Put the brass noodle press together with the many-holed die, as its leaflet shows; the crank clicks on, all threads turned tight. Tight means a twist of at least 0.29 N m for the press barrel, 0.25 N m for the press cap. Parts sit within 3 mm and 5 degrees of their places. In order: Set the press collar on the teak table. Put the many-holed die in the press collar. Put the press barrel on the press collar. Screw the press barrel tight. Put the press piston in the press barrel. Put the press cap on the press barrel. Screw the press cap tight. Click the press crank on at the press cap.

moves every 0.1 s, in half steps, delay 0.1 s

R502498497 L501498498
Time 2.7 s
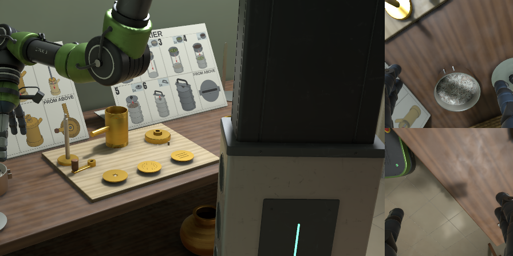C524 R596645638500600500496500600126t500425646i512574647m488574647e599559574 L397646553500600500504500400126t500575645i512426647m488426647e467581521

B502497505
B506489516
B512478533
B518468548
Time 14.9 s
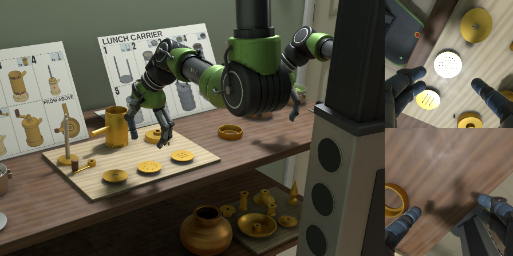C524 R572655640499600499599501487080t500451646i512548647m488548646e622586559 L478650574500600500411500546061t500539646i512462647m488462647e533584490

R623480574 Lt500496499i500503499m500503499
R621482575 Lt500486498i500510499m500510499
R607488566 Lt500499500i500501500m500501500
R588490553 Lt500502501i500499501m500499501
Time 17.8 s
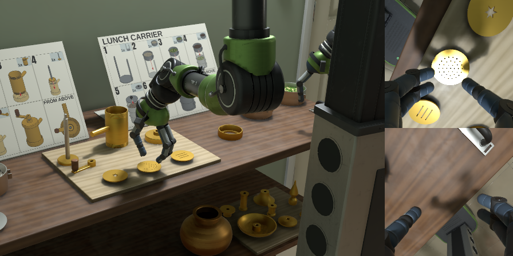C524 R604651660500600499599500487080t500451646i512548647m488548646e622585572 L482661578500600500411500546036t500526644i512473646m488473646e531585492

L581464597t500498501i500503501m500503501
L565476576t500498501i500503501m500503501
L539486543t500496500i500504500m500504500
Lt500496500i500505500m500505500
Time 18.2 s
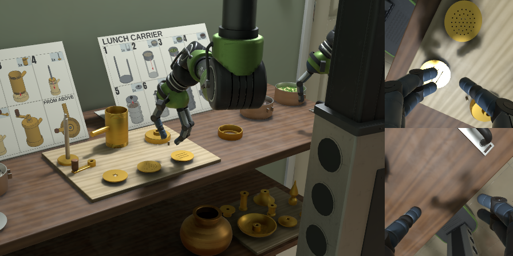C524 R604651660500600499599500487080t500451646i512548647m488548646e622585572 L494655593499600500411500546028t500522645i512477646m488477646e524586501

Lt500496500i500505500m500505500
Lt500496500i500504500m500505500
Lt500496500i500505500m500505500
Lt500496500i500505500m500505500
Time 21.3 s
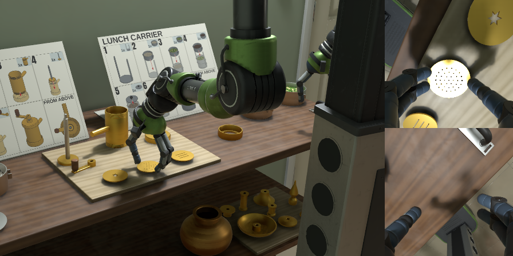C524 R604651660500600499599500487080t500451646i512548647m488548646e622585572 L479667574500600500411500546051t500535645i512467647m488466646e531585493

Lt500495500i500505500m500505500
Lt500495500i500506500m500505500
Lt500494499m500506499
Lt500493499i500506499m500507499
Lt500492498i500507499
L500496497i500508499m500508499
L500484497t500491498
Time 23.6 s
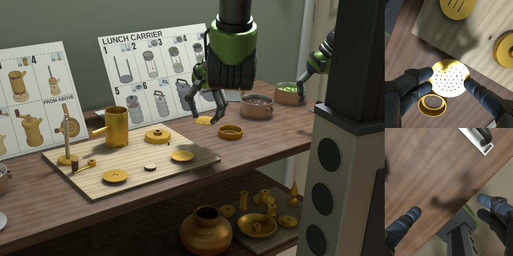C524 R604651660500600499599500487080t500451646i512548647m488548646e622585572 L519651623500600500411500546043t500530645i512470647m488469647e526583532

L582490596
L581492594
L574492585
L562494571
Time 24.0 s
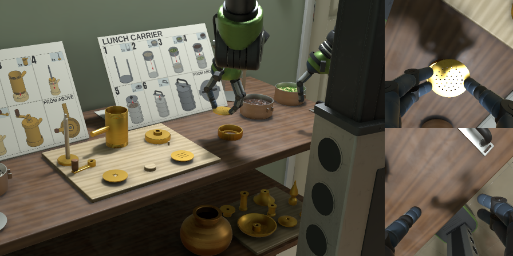C524 R604651660500600499599500487080t500451646i512548647m488548646e622585572 L531650638500600500411500546043t500530645i512470647m488469647e530578546

L541494547
L520496525
hold
hold
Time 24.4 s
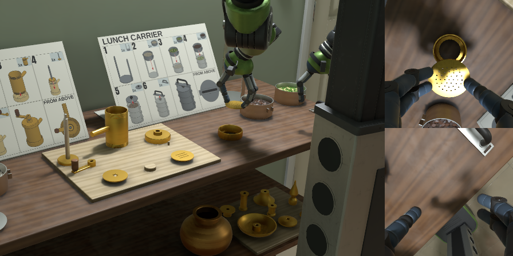C524 R605651660500600499599500487080t500451646i512548647m488548646e622585572 L540650648500600500411500546043t500530645i512470647m488469647e535571559

hold
hold
hold
hold
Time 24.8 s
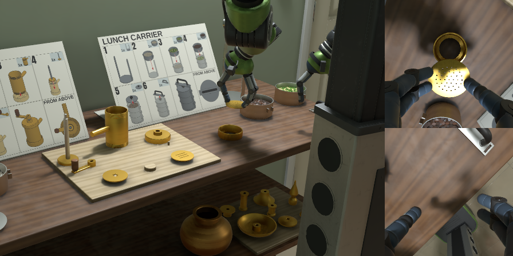C524 R604651660500600499599500487080t500451646i512548647m488548646e622585572 L540650648500600500411500546043t500530645i512470647m488469647e535571559

hold
L498498497
hold
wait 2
L494518485
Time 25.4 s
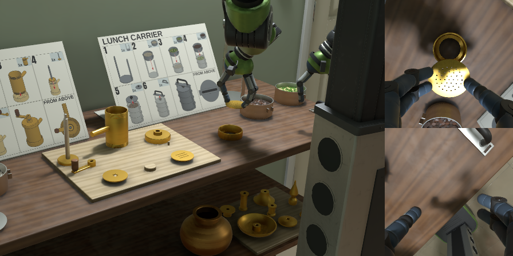C524 R604651660500600499599500487080t500451646i512548647m488548646e622585572 L540650648500600500411500546043t500530645i512470647m488469647e535571559

L488538474
L482558461
L482564461
L485560466
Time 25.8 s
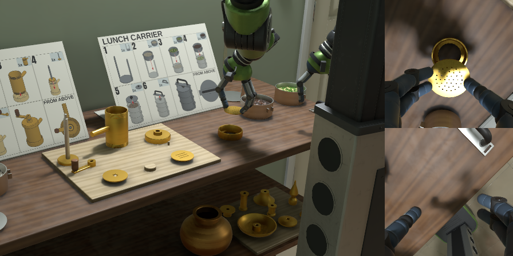C524 R605651660500600499599500487080t500451646i512548647m488548646e622585572 L538655645500600500411500546043t500530645i512470647m488469647e535573557

L491548477
L495538489
L496532495
L498522497
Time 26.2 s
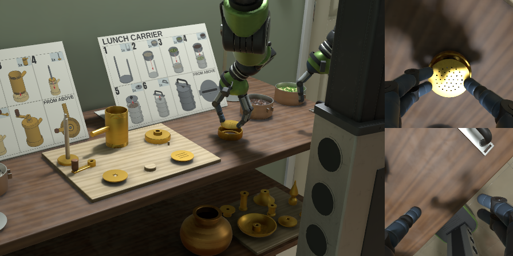C524 R604651660500600499599500487080t500451646i512548647m488548646e622585572 L536664641500600500411500546043t500530645i512470647m488469647e534573556

hold
hold
hold
Li500508498
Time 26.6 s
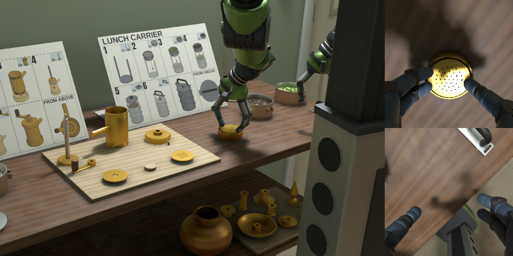C524 R604651660500600499599500487080t500451646i512548647m488548646e622585572 L536667641500600500411500546043t500530645i512470647m488469647e534572557

Lt500495499i500505499m500505499
Lt500501500i500499499m500500499
Lt500506501i500496500m500496500
Lt500507501i500495500
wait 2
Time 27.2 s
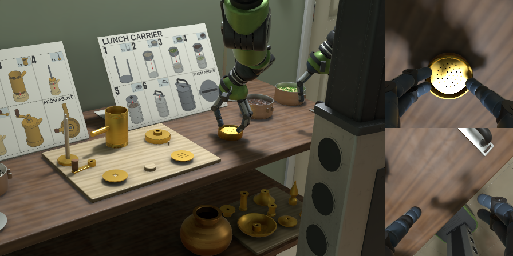C524 R604651660500600499599500487080t500451646i512548647m488548646e622585572 L536667641500600500411500546050t500534646i512467647m488467646e534572557

Lt500501500
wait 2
L495470496t500508500i500492500m500491500
L484444492t500512500i500487500m500486500
L453424482m500488500
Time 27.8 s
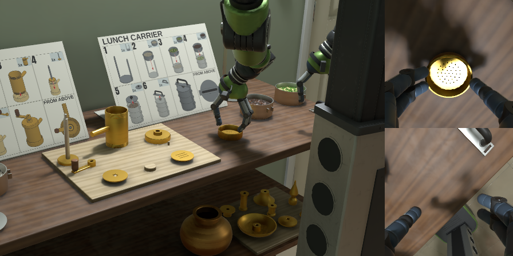C524 R604651660500600499599500487080t500451646i512548647m488548646e622585572 L536665641500600500411500546062t500541646i512461647m488461647e534573557

L419422470
L390432461
L375442457
L369452456
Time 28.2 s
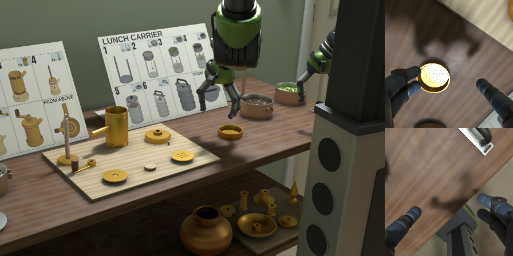C524 R604651660500600499599500487080t500451646i512548647m488548646e622585572 L523653637500600500411500546079t500548646i512453647m488452647e528579546

L367458456
L365464454
L365466454
L367470453
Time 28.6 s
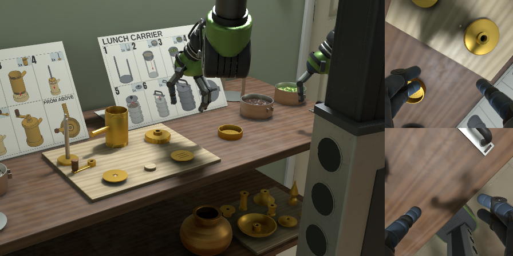C524 R604651660500600499599500487080t500451646i512548647m488548646e622585572 L500646630501600500411501546079t500548646i512453647m488452647e522582536

L365470454
L364474453
L365474454
L367478456
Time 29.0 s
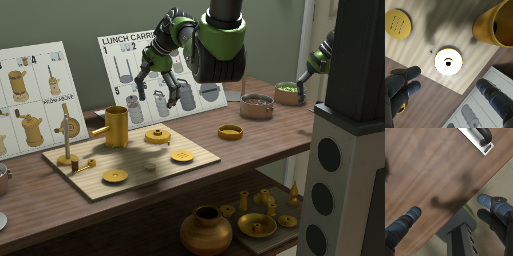C524 R604651660500600499599500487080t500451646i512548647m488548646e622585572 L478641622501600500411501546079t500548646i512453647m488452647e517584531

L372480457
L389482462
L413486469
L449490480
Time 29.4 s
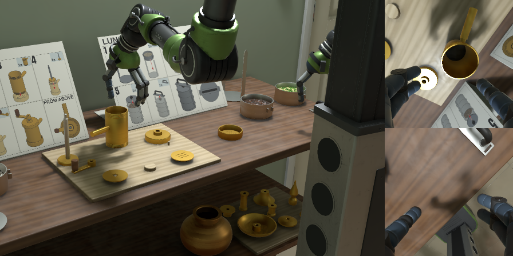C524 R604651660500600499599500487080t500451646i512548647m488548646e622585572 L457638616501600500411501546079t500548646i512453647m488452647e512583531

hold
hold
hold
hold
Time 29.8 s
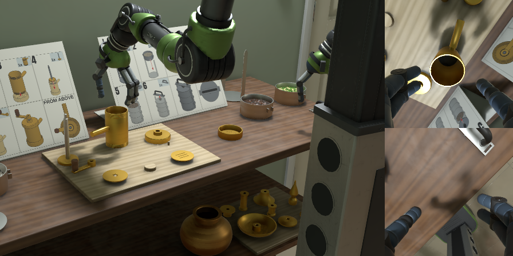C524 R604651660500600499599500487080t500451646i512548647m488548646e622585572 L452637614500600500411500546079t500548646i512453647m488452647e511583531

L500500497
hold
L500510497
L500528497
L500544497
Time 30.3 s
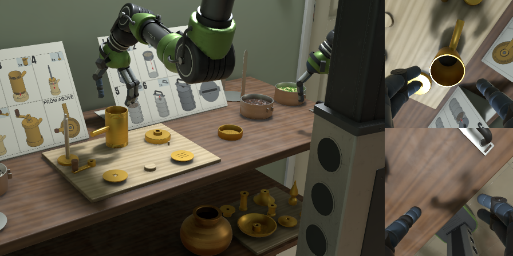C524 R604651660500600499599500487080t500451646i512548647m488548646e622585572 L452638614500600500411500546079t500548646i512453647m488452647e511583531

L500552497
L500552497
L500548497
L500536497
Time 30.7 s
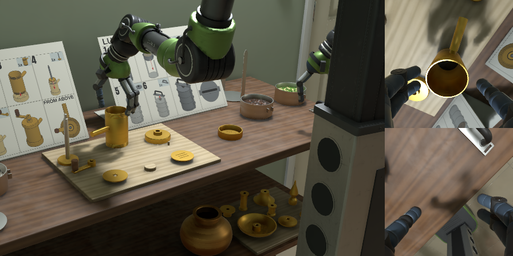C524 R604651660500600499599500487080t500451646i512548647m488548646e622585572 L452646614500600500411500546079t500548646i512453647m488452647e511583531

hold
hold
L502500499
hold
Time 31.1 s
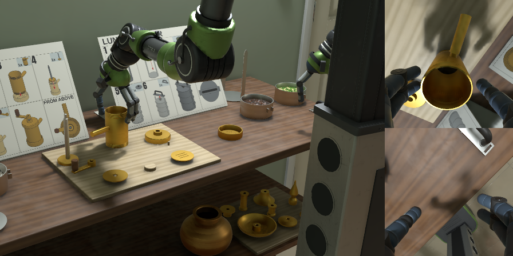C524 R604651660500600499599500487080t500451646i512548647m488548646e622585572 L452650614500600500411500546079t500548646i512453647m488452647e510583531

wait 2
Lt500497500i500504500m500504500
Lt500496500i500505500m500505500
Lt500496500i500505500m500505500
Lt500496500i500505500m500505500
Lt500496500i500505500m500505500
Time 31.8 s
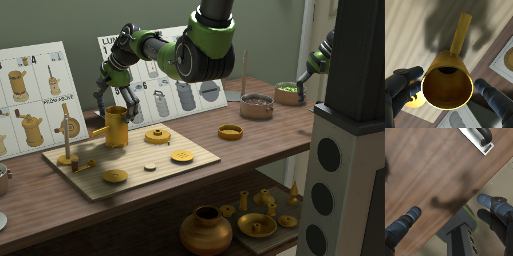C524 R604651660500600499599500487080t500451646i512548647m488548646e622585572 L452650614500600500411500546072t500545646i512457647m488456647e510583531

Lt500495500i500505500m500505500
Lt500495500i500505500m500505500
Lt500495500i500501500m500505500
Lt500495500i500499500m500499500
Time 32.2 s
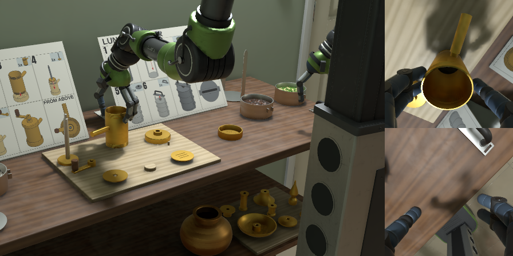C524 R604651660500600499599500487080t500451646i512548647m488548646e622585572 L452651614500600500411500546062t500540646i512461647m488461647e510583531

Lt500499500i500501500m500501500
Lt500490498i500509499m500509499
Lt500480495i500518497m500518497
L500496497t500474492i500523495m500523495
L500480497
L503460498t500474492i500523495m500523495
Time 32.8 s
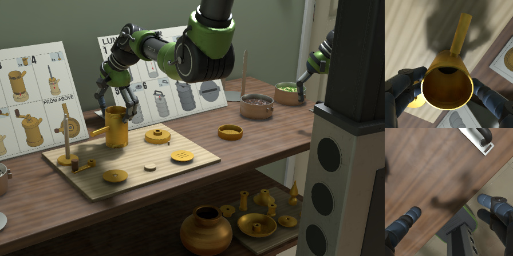C524 R604651660500600499599500487080t500451646i512548647m488548646e622585572 L452651614500600500411500546056t500535645i512462646m488462646e510583531

L518438504
L541428512
L575434522
L602450532
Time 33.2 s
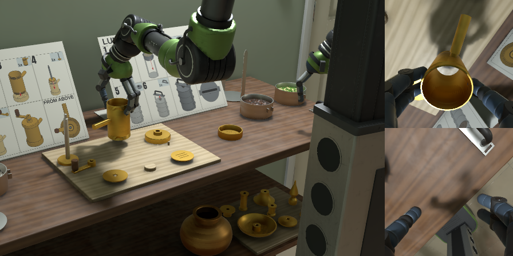C524 R604651660500600499599499487080t500451646i512548647m488548646e622585572 L455643615500600500411500546056t500535645i512462646m488462646e512583530

L619470537
L625486540
L625496540
L625502540
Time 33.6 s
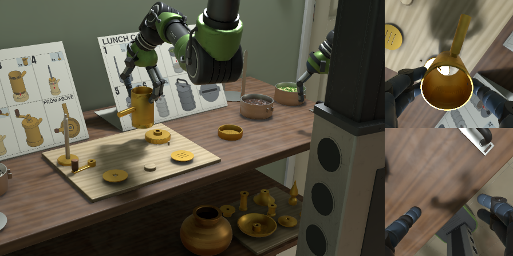C524 R604651660500600499599500487080t500451646i512548647m488548646e622585572 L475637622500600500411500546056t500535645i512462646m488462646e517584531

L625504540
L627508539
L627508539
L627510539
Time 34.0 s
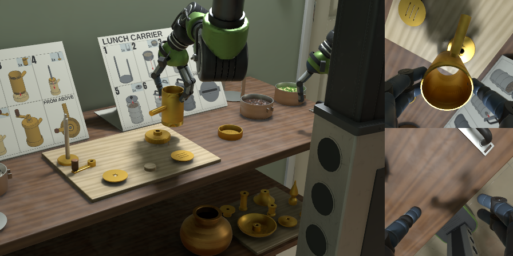C524 R604651660500600499599499487080t500451646i512548647m488548646e622585572 L497639629500600500411500546056t500535645i512462646m488462646e521583535

L625508540
L625508540
L621506538
L617504536
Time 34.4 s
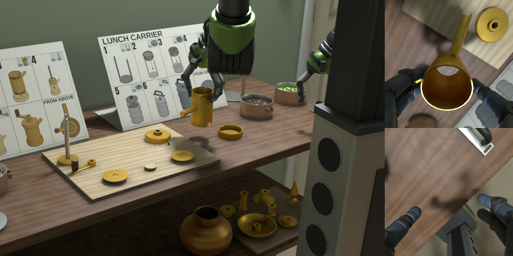C524 R604651660500600499599500487080t500451646i512548647m488548646e622585572 L515641635500600500411500546056t500535645i512462646m488462646e525581540

L598502530
L576498524
L545496512
hold
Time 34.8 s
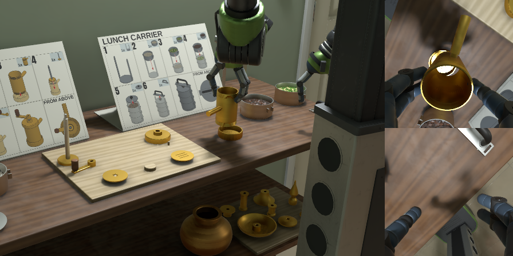C524 R605651660500600499599500487080t500451646i512548647m488548646e622585572 L534643641500600500411500546056t500535645i512462646m488462646e532577549

hold
hold
hold
hold
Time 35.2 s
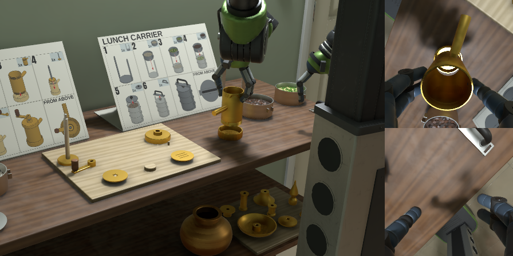C524 R604651660500600499599500487080t500451646i512548647m488548646e622585572 L536642642500600500411500546056t500535645i512462646m488462646e532577549

L499512498496500501500
L500526500492500503500
L500532500
L500528500
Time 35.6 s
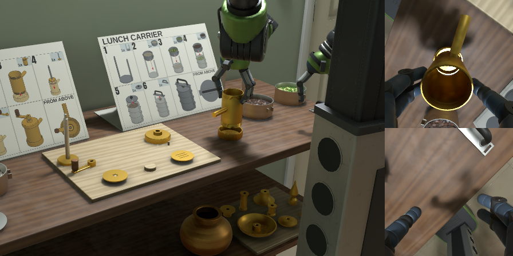C524 R604651660500600499599500487080t500451646i512548647m488548646e622585572 L536646642499600497411500546056t500535645i512462646m488462646e533575552

L499526496
L499524496
L499516496500500500500
hold
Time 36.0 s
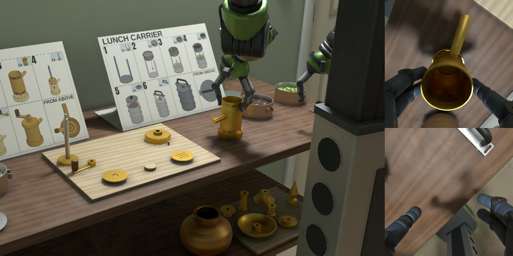C524 R604651660500600499599500487080t500451646i512548647m488548646e622585572 L536650642499600496411501546056t500535645i512462646m488462646e533575553

hold
hold
L500504497500512500500
L500504497500528500500
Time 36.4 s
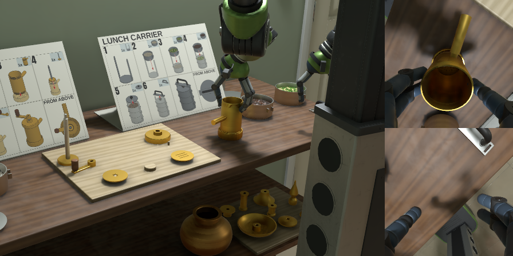C524 R604651660500600499599500487080t500451646i512548647m488548646e622585572 L536651642499600496411501546056t500535645i512463646m488463646e533574554

L500504497500550500500
L499502496500568500500
L499502496500580500500
L501502494500586500500
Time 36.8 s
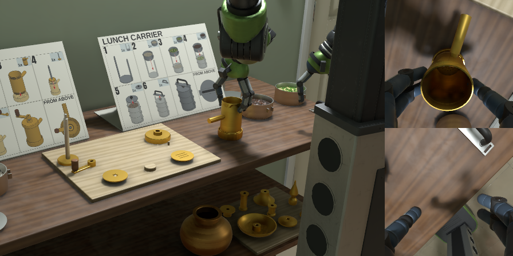C524 R604651660500600499599500487080t500451646i512548647m488548646e622585572 L536651642498600497424501565056t500535645i512463646m488463646e532577550

L501502494500586500500
L501502494501584502500
L499502496503572500500
L499502496503554500500
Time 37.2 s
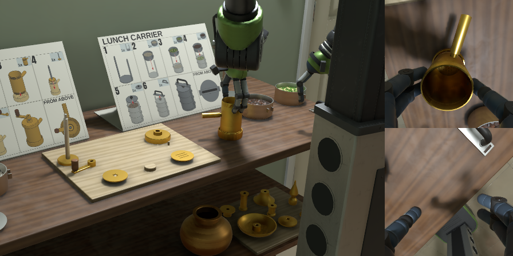C524 R604651660500600499599500487080t500451646i512548647m488548646e622585572 L536651642497600497464501593056t500536645i512463646m488463646e529580543

L499502496502532499500
L499502496500516500500
hold
hold
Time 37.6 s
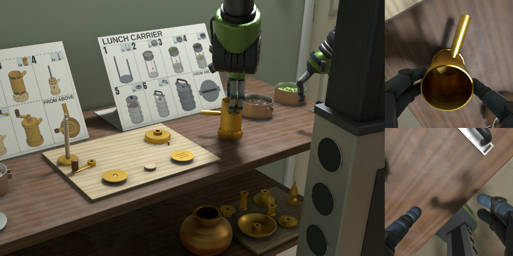C524 R605651660500600499599500487080t500451646i512548647m488548646e622585572 L536651642496600499488501599056t500536645i512463646m488463646e528581541

hold
L499504496t500484497i500514498m500514498
Lt500493499i500506499m500506499
Lt500501500i500499500m500499500
Lt500502500i500498500m500498500
Lt500503500i500497500m500497500
Lt500504500i500496500m500496500
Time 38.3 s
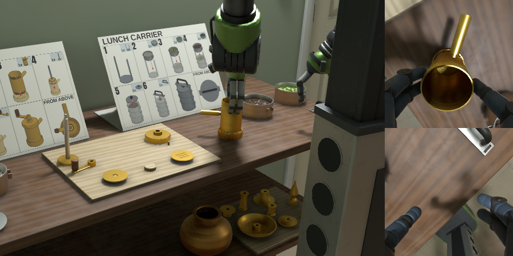C524 R604651660500600499599500487080t500451646i512548647m488548646e622585572 L536651642496600499489501599061t500538645i512460646m488460646e528581541

Lt500514500i500489500m500489500
Lt500520500i500483500m500482500
Lt500524500i500481500m500478500
Lt500522501i500480501m500480501
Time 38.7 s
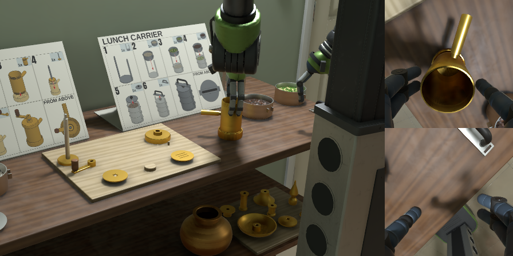C524 R604651660500600499599500487080t500451646i512548647m488548646e622585572 L536652642496600499489501599091t500555645i512447647m488446647e528581541

hold
hold
Lt500504499i500495499m500495499
Li500496499
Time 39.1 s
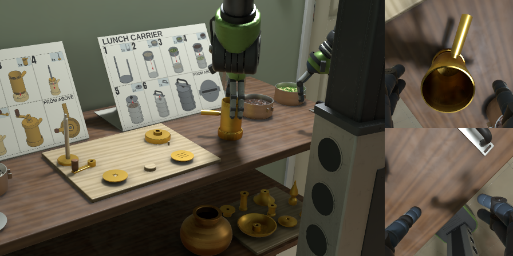C524 R604651660500600499599500487080t500451646i512548647m488548646e622585572 L536652642496600499489501599126t500574645i512428647m488428647e528581541

hold
Lt500501500m500499500
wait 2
L472494488495494496500
L445490478488486494500
L425486455481480491500
L426486435479476491500
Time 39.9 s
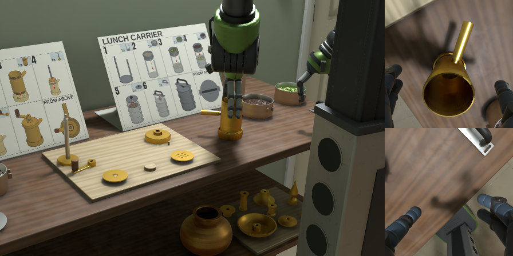C524 R605651660500600499599500487080t500451646i512548647m488548646e622585572 L533651641498600496486504599126t500575645i512427647m488426647e527581540

L444484412477474492500
L466486399477474492500
L493496401477476492500
L511510416479478491500
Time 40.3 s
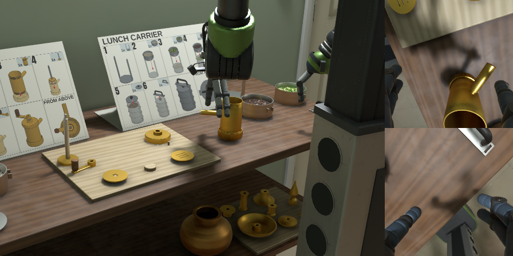C524 R604651660500600499599500487080t500451646i512548647m488548646e622585572 L522648626505598482471518594126t500575645i512426647m488426647e523584531

L510524453484484495500
L503530490
L494524526
L491512549
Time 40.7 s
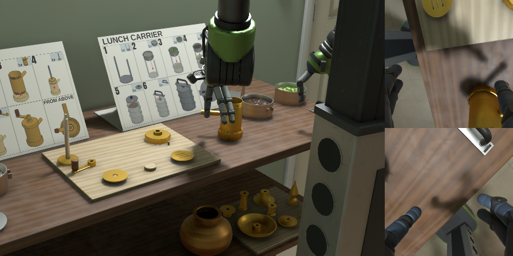C524 R604651660500600499599500487080t500451646i512548647m488548646e622585572 L524652618510596475463527589126t500575645i512426647m488426647e523584532

L497504567
L508500579
L529498588
L551498591
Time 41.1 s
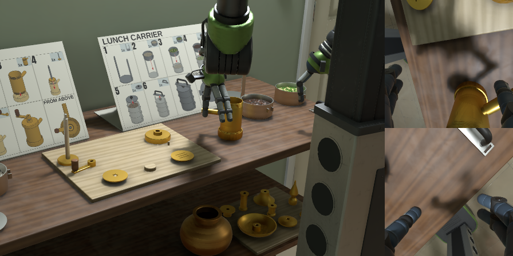C524 R604651660500600499599500487080t500451646i512548647m488548646e622585572 L524654630510596474463528589126t500575645i512426647m488426647e524579545

L577498582
L597498566
L612498535
L618496506
